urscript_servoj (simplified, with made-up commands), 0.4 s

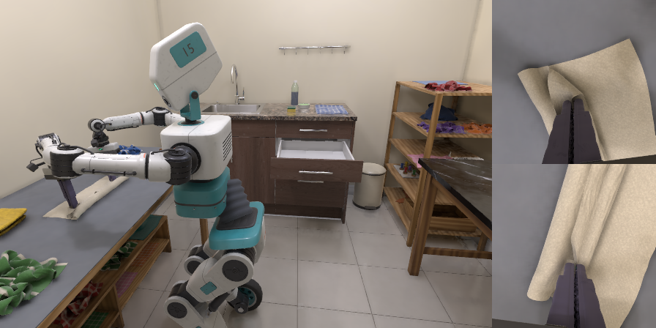R joints 98 24 -96 70 -77 94 -52, 533 -142 807, -12 1 -99, 98 14 -12, 2. L joints 98 19 -97 65 104 -94 123, 540 125 807, -12 -1 -99, 97 -21 -12, 2. Torso joints 200. Base. Camera -286 1062 1351, 13 -93 -35, -99 -13 -2
right: servoj([1.7054, 0.4114, -1.6722, 1.2149, -1.3430, 1.6425, -0.9112])
right: rq_move(251)
left: servoj([1.7146, 0.3394, -1.6975, 1.1344, 1.8212, -1.6391, 2.1446])
left: rq_move(251)
set_torso([0.200])
set_base([0.000, 0.000, 0.0000])

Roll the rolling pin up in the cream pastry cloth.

right: servoj([1.6975, 0.4088, -1.6782, 1.2116, -1.3428, 1.6520, -0.9111])
right: rq_move(255)
left: servoj([1.7074, 0.3434, -1.7024, 1.1437, 1.8150, -1.6411, 2.1497])
left: rq_move(255)
set_base([0.000, 0.000, 0.0005])
